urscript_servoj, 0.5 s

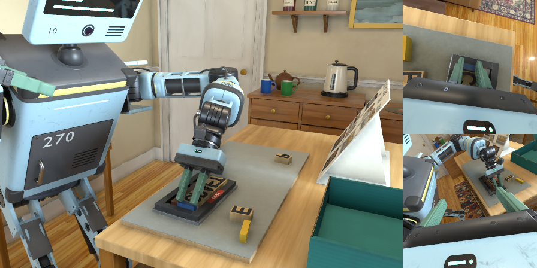R joints 94 56 -16 107 -47 88 -22, 413 -236 330, -1 91 -41, 100 -3 -8, 110. L joints 127 31 -101 94 -71 44 -22, 568 13 57, 14 -62 -77, -98 -22 0, 26. Torso joints 358. Base. Camera 1055 -506 426, -62 72 -29, 76 66 1
servoj([1.6431, 0.9855, -0.2792, 1.8750, -0.8136, 1.5384, -0.3831]) # right
rq_move(0) # right
servoj([2.2161, 0.5401, -1.7617, 1.6434, -1.2466, 0.7710, -0.3780]) # left
rq_move(196) # left
set_torso([0.358])
set_base([0.000, 0.000, 0.0000])

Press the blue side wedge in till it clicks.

servoj([1.6458, 0.9859, -0.2787, 1.8757, -0.8127, 1.5385, -0.3809]) # right
servoj([2.2290, 0.5340, -1.7598, 1.6413, -1.2427, 0.7976, -0.3656]) # left
rq_move(138) # left
set_base([0.000, 0.000, -0.0002])
